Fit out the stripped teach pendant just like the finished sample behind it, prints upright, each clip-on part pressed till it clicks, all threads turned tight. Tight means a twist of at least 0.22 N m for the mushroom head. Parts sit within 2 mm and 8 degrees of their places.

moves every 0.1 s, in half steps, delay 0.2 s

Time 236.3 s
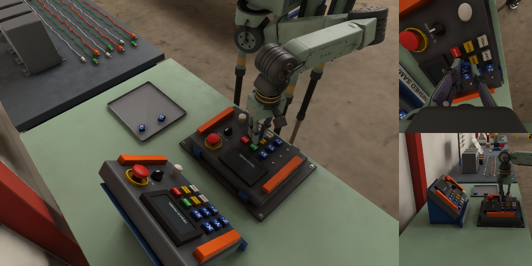C550 R542649372499600501593501538019e614597426

R535502474500476497500
R515510487498490499500
R504520495
R500528500
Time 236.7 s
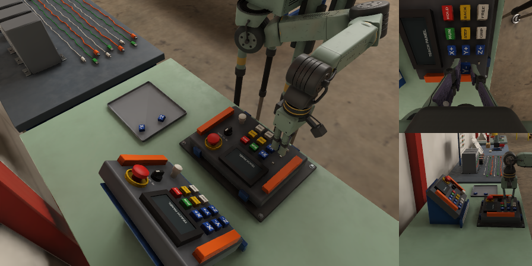C550 R555649363499600501577500564019e616596429

R499530502500500500500
R499522502
R498510499
hold
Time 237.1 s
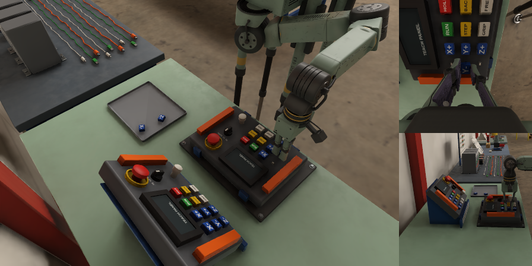C550 R556655362500600500576500565019e617598429

R500500500
hold
hold
R499504502
R500508503
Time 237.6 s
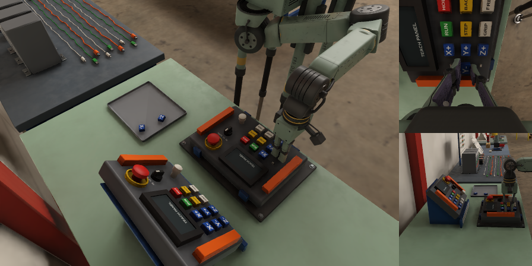C550 R556656362500600500576500565019e617599429

R500510503
R500510503
R500512500
R500514500500498500500
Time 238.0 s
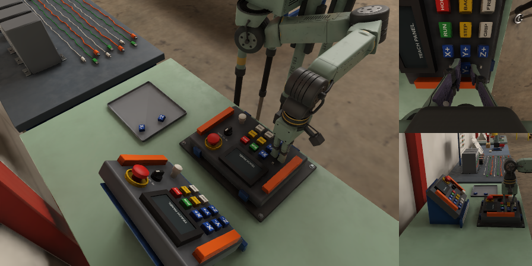C550 R556658363499600500576500565019e618599429

R500516500
R500518500500500500500
hold
R499518502
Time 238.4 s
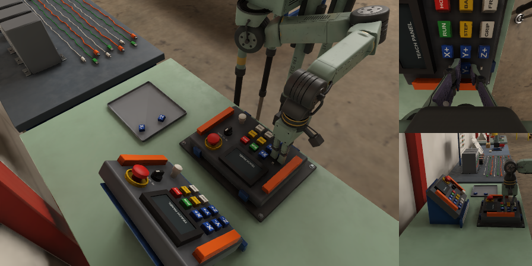C550 R556659363500600499576501566019e618600429

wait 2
R499508502
R499500502
R499498502
hold
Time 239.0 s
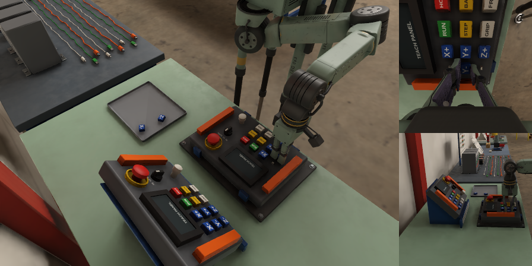C550 R556659363500600500576500565019e618600429

R499496502
hold
R499498502
R499500502
R499502502500500500510
R499502502500500500504
R500502500
hold
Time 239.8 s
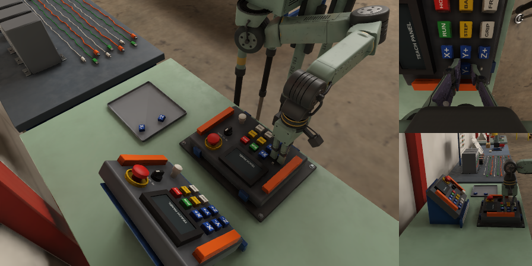C550 R556659363500600500576500565023e618600429

hold
hold
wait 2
R500482500
R499462502500502500504
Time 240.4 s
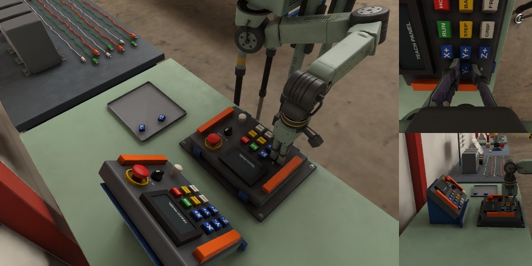C550 R556660363500600500576500565023e618600429

R495458506
R485466516500506500500
R463480534500514500500
R437492555500524500500e493498492
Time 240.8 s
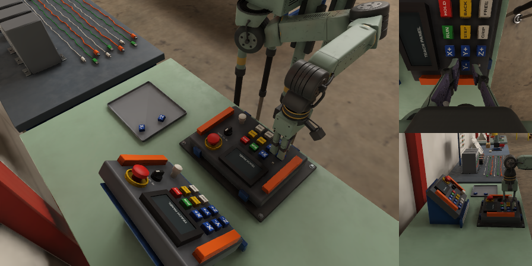C550 R555653363500600500576500565027e617597430

R416500569500530500500
R405502576502534501500e481514465
R398500578502536501500e471524447
R399500571501536498500e457510441
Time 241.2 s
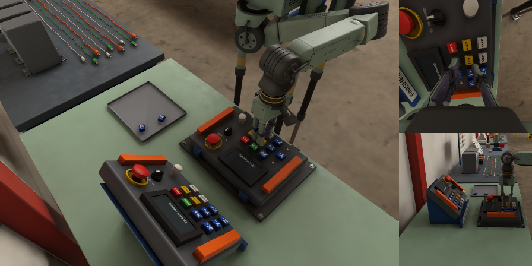C550 R540651376500600499587501549027e615595428

R393500569500536500500e441494439
R394502564502534501500
R393500559502534501500
R389500555502536501500e405508426
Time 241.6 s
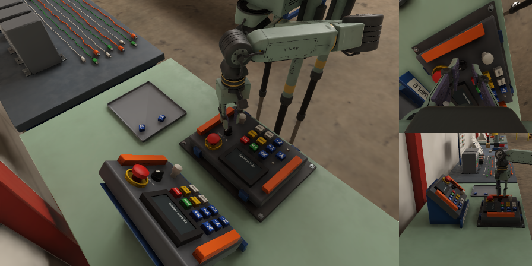C550 R517651392500600499597500524027e606597416

R384500551502536501500e392524421
R381500549502536501500e380514432
R383500546502536501500
R384500541499534502500
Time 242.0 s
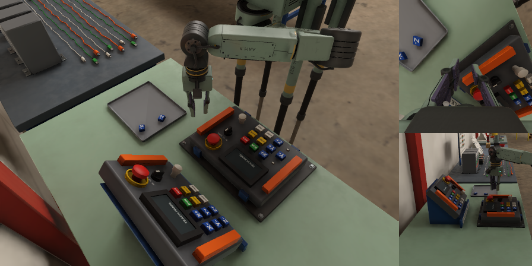C550 R493651404500600500600500497027e586597401

R390504534499532502500
R405510525500528503500
R432528516500520503500
R458548508500512503500
